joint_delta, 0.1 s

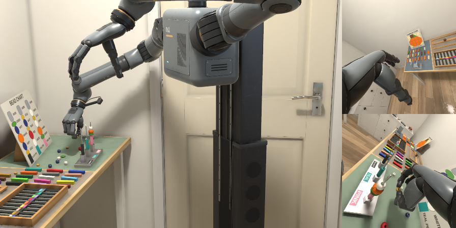R joints -14 70 -7 83 115 -52 -79, 397 -514 81, 3 5 -100, 67 74 6, 1, tips 17 32 107, 25 55 109, 6 44 65, -13 41 58. L joints 78 118 -65 128 -87 56 -143, 464 274 471, 6 -1 -100, -100 0 -6, 96, tips 17 13 122, 29 -106 123, 6 -107 125, -18 -107 121. Torso joints 804. Base. Camera 722 1417 639, -36 -90 -23, -93 38 -2

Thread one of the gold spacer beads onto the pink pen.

R395567588586549507529499t501504499i500496498m500500500r500500500 L500501500501500499500500
